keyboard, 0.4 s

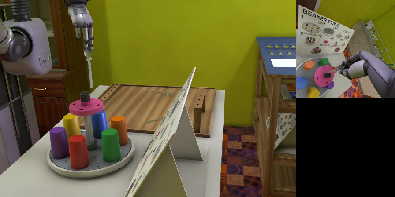R -178 193 910, -5 100 8, 35 9 -93, 0, tips 12 32 104, 20 44 106, 5 44 105, -8 36 47. Base. Camera 1336, -2 37 93, 100 4 0

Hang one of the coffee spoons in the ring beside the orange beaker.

> d6 f9 s8 i2 q16 j2
